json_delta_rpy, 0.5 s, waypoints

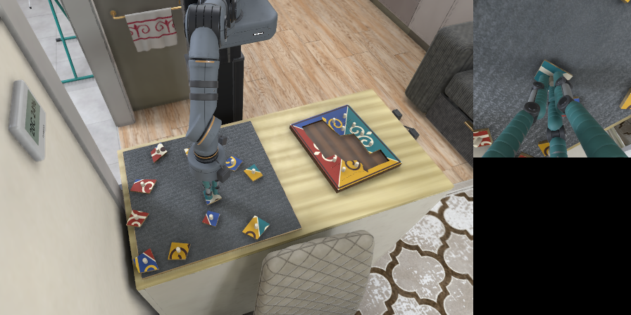R 625 -213 41, 0 0 -100, 0 100 0, 10. Base. Camera 1136 -298 921, -56 19 -81, 31 95 0

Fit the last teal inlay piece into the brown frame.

{"arm": {"position": {"x": -8.3, "y": 64.8, "z": 43.2}, "rotation": {"roll": 0.1, "pitch": -0.2, "yaw": -12.0}, "grip": 0.00}, "base": {"forward": 0.0, "left": 0.7, "turn_left": 0.0}}
